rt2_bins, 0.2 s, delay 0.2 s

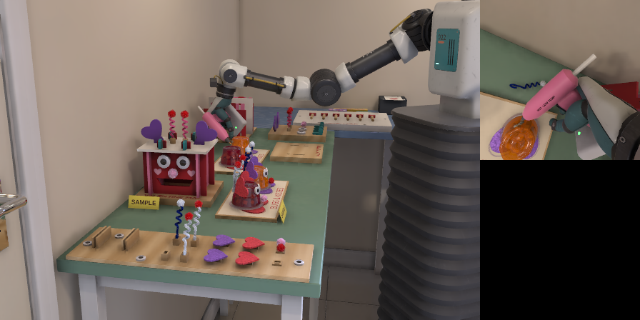R 555 -481 46, -25 33 -91, 66 -63 -41, 3, tips 14 15 124, 19 31 88, 6 33 88, -8 26 74, -19 24 81. Base. Camera 1045 1137 434, -31 -91 -27, -95 32 0

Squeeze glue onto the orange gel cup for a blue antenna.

0 128 128 128 128 128 128 240 128 128 128 128 128 133 128 130 134 128 128 128 128 128 128 128 128 128
